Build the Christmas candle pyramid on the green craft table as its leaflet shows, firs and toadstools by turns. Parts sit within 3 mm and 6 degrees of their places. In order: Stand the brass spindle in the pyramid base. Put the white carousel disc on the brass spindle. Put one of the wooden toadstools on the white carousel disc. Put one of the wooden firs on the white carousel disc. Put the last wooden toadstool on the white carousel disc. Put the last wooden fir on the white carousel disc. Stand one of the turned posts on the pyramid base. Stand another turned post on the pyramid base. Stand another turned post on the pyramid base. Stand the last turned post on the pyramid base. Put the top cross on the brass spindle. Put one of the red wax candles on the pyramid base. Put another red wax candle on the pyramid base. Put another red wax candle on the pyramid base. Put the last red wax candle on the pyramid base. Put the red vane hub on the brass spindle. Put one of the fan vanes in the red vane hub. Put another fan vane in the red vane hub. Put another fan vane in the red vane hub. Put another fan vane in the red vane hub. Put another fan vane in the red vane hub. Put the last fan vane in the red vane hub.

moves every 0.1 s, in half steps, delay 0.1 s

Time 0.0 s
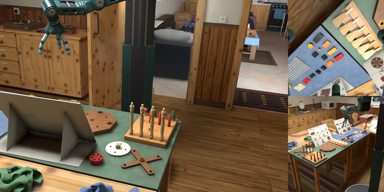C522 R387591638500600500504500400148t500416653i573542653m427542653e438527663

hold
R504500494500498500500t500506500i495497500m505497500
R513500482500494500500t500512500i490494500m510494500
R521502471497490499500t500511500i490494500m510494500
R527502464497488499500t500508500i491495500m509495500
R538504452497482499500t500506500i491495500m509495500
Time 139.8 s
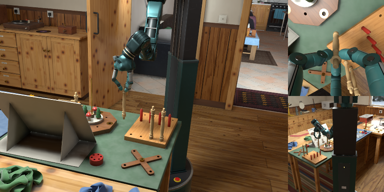C522 R481614573500600499600500510014t500485651i513507651m486508651e510587634

R417488582503494501500
R417490580503494501500
R413494577501494502500
R408498568500494500500
R404508551500494500500
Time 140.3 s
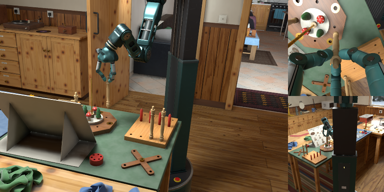C522 R459611594500600499599500515014t500485651i513507651m486508651e502591645

R402520530501494502500
R410536510501494502500
R426544496
R454544491498498501500
R481538494
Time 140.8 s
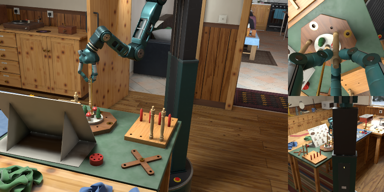C522 R436619600501600500598499520014t500485651i513507651m486508651e493590647

R497524497
hold
R502500499501500502500
hold
hold
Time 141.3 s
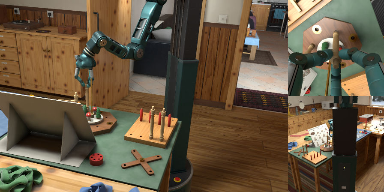C522 R435623599500600499598500520014t500485651i513507651m486508651e494590648

hold
R500504500i484490490m515490491
R497508499m515490491
R497508499m515490491
R498506501m515490491
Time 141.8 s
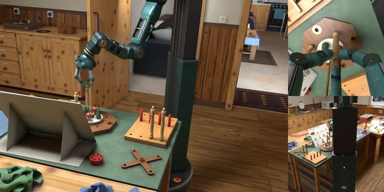C522 R435624599500600500598500520014t500485651i513507652m486508651e494590648

R500506500m515490491
R500508500m515490491
R500510500502500499500i484490490m515490491
R501514502i484490490m515490491
R500500500500500500500i484490490m515490491
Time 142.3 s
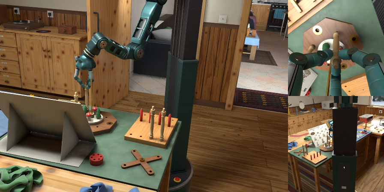C522 R434625599499600500598501520014t500485651i512507651m486508651e494590648

Ri484490490m515490491
Ri484490490m515490491
Ri484490490m515489491
Ri484490490m515489491
Ri484490490m515489491
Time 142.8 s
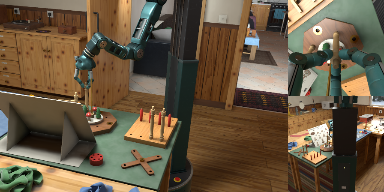C522 R434625599499600499598501520014t500485651i512507651m486508651e494590648

R500502500502500499500i484490490m515489491
R501504502i484490490m515489491
R501506502i484490490m515489491
R503508503i484490490m515489491
R503510503i484490490m515489491
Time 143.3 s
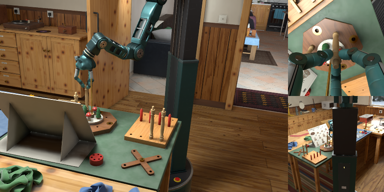C522 R435625599499600500598501520014t500485651i512507651m486508651e494590648

R499500498500500500500i484490490m515489491
R497500499i484490490m515489491
Ri484490490m515489491
Ri484490490m515489491
Ri484490490m515489491
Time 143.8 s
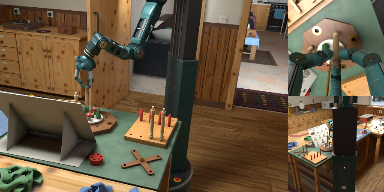C522 R434625599499600500598501520014t500485651i512507651m486508651e494590648

Ri484490490m515489491
Ri484490490m515489491
R501502502499500498500i484490490m514489491
R501504502i484490490m514489491
R501506502i484490490m514489491
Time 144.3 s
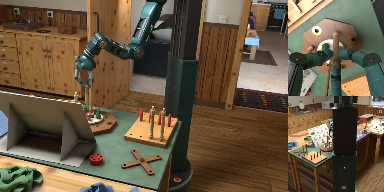C522 R435625599500600500598500520014t500485651i512507651m486508651e494590649

R502508499i484490490m514489491
R502510499i484490490m514489491
R500510500i484490490m514489491
R500510500i484490490m514489491
R500510500i484490490m514489491
